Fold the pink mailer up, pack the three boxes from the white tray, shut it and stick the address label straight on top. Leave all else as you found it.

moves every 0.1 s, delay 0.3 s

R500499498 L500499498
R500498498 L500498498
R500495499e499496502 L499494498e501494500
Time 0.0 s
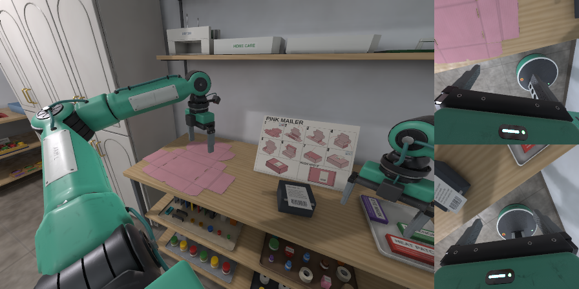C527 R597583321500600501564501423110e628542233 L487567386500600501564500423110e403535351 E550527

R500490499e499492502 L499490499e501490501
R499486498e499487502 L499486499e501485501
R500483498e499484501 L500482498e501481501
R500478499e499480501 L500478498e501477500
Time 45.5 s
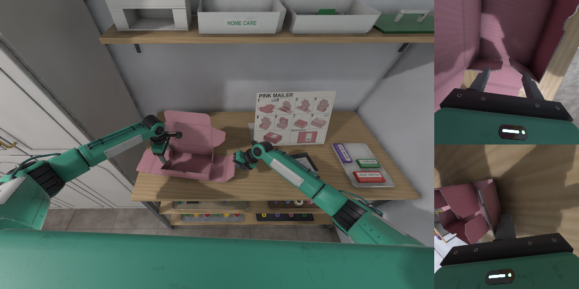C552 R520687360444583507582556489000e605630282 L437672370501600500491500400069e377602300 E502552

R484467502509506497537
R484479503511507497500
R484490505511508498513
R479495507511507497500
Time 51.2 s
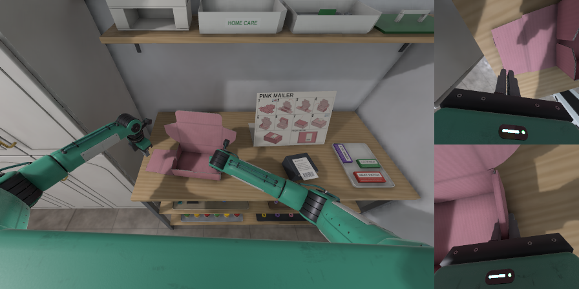C552 R508688368506589545599500487010e583632292 L411672372499600500587501452000e368601291 E502552

hold
L501499499500500500500
L501501500
L502510502500499500500
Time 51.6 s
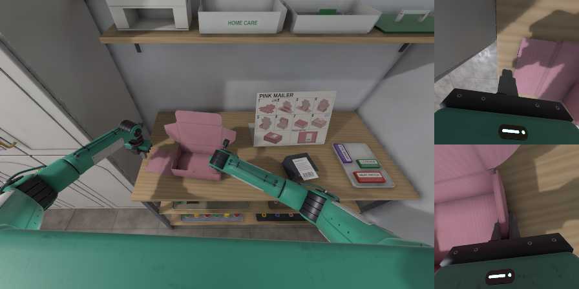C552 R508688367506589545599500487009e583632292 L404684376495600501599505487000e373606291 E502552

L503518503
L503518501500499500500
L504511500
L509505499
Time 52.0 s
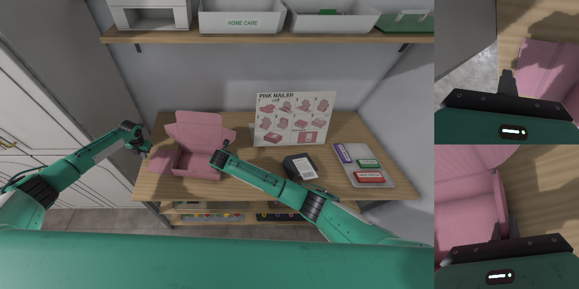C552 R508688368506589545599500487009e583632292 L404685377495600501599505487000e374607292 E502552

L514502498
L513499498500500497500
L507494499499500493500
L505484499498501487500
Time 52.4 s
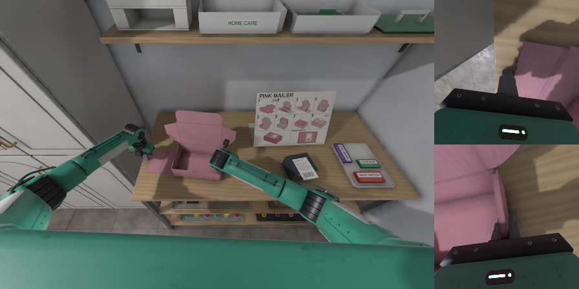C552 R509688368506589545599500487009e583632292 L405690377495600501599505489000e377609293 E502552

L507476499498501482500
L511471498498500480500
L514469498498500480500
L518471498498500480500
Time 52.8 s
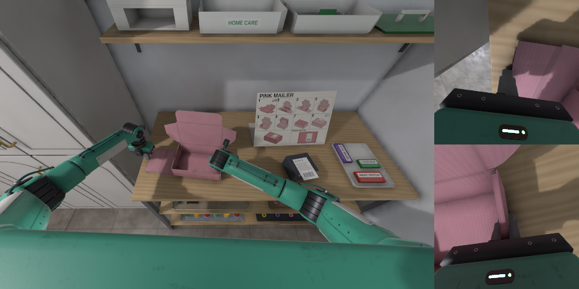C552 R509688368506589545599500487009e583632292 L408688377504600499599496489000e376609292 E502552

L523478497498500479500
L532494496497500479500e508509500
L538512495498500481500
L527529497499500488500
